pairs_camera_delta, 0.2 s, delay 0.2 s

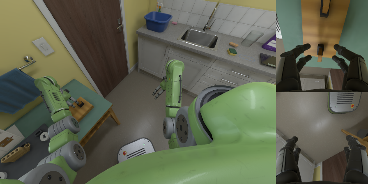R 195 8 703, 0 55 84, -93 30 -20, 126, tips 18 -74 147, 18 74 147, -18 74 147, -18 -74 147. L -535 87 747, -1 54 84, -88 -40 25, 62, tips 18 39 146, 18 -39 146, -18 -39 146, -18 39 146. Base. Camera 811, 0 -55 -84

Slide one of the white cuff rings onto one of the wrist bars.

R: position x=-1 y=+0 z=-1 rotation rx=+0.1 ry=+0.0 rz=+0.0 | L: position x=-46 y=+43 z=-35 rotation rx=-0.3 ry=-9.3 rz=-14.4 grip=+1 thumb thumb_x=+0 thumb_y=+0 thumb_z=+0 index index_x=+0 index_y=+0 index_z=+0 middle middle_x=+0 middle_y=+0 middle_z=+0 ring ring_x=+0 ring_y=+0 ring_z=+0 | base forward=+0 left=+0 turn_left=+0.0
